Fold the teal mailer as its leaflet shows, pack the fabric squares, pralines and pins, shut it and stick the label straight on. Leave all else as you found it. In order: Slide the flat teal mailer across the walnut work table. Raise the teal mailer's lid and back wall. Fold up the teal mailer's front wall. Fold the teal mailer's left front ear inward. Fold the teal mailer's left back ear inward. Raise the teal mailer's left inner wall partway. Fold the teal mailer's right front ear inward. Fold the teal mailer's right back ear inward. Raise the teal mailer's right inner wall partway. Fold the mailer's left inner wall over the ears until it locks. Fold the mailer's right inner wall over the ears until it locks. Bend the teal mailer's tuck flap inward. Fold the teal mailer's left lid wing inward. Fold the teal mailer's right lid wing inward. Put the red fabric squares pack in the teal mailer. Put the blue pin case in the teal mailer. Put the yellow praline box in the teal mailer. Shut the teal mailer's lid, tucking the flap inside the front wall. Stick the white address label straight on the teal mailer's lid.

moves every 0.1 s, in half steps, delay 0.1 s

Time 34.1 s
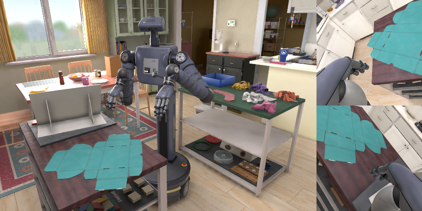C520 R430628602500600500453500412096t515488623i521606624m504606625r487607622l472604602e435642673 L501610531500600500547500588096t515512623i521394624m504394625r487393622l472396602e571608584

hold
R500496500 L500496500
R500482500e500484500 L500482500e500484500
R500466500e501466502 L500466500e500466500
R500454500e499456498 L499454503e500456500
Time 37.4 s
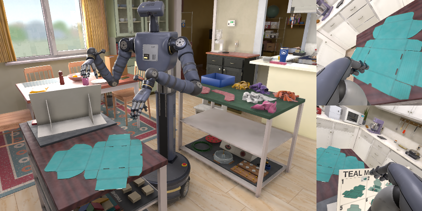C520 R383585634521591464473470408096t515488623i521606624m504606625r487607622l472604602e404612710 L470618540500600500558499582096t515512623i521394624m504394625r487393622l472396602e553597589

R440538579495516503500 L457542512498506501500
R436532581488512503500 L459542511498506501500
R436526584482508502500 L457542512500504500500
R434522585481508501500 L457542512500504500500
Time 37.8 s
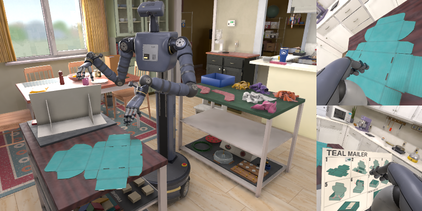C520 R369593652515589456464463414096t515488623i521606624m504606625r487607622l472604602e415615721 L460627542500600500561500579096t515512623i521394624m504394625r487393622l472396602e547601591

R431520584484506498500e511500512 L457542512500506500500
R433518583487506499500 L457544512500506500500
R437514576490506499500 L459540511
R462508547 L476524507498502501500
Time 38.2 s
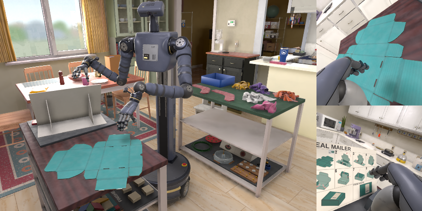C520 R354597670513582445460453421096t515488623i521606624m504606625r487607622l472604602e419615725 L451637544501600500564499577096t515512623i521394624m504394625r487393622l472396602e540603593

R488502515499500498500
hold
hold
R502500499
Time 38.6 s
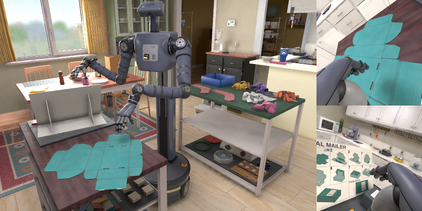C520 R351597674513581444459453422096t515488623i521606624m504606625r487607622l472604602e417613727 L449639545500600500564500577096t515512623i521394624m504394625r487393622l472396602e538604594

hold
hold
R500502500
hold
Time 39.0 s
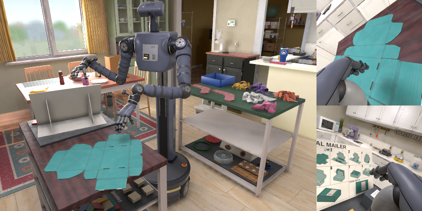C520 R351598674513582444459453422096t515488623i521606624m504606625r487607622l472604602e417613727 L449638545500600500564500577096t515512623i521394624m504394625r487393622l472396602e538604594

R500500500
hold
hold
R535524488510506493500
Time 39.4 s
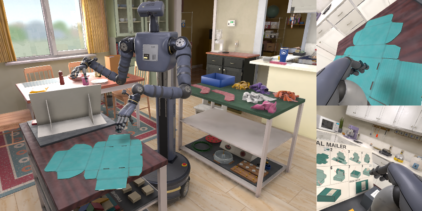C520 R351598674513582444459453422096t515488623i521606624m504606625r487607622l472604602e417613727 L449638545500600500564500577096t515512623i521394624m504394625r487393622l472396602e538604594

R571550477517512486500
R584558475520514484500
R583558476520514484500
R581560477521514481500e584496525
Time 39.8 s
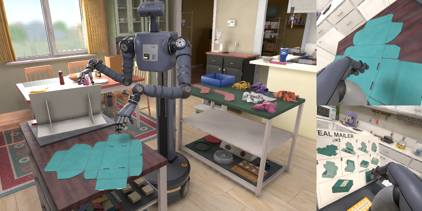C520 R365608670517587453448467421096t515488623i521606624m504606625r487607622l472604602e430616727 L449638545500600500564500577096t515512623i521394624m504394625r487393622l472396602e538604594

R579560481521512481500e575476558
R578562484522510483500e560462575
R580562483521508481500e542458573
R580562483520506477500e521458568 L500500500
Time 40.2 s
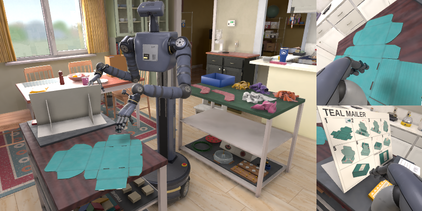C520 R383622666526591466438489422096t515488623i521606624m504606625r487607622l472604602e446612738 L449638545500600500564500577096t515512623i521394624m504394625r487393622l472396602e538604594

R579562481521506474500e498460559
R578558477522506471500e479466548
R581550470519504468500e465480531
R581540460520504469500e472508495
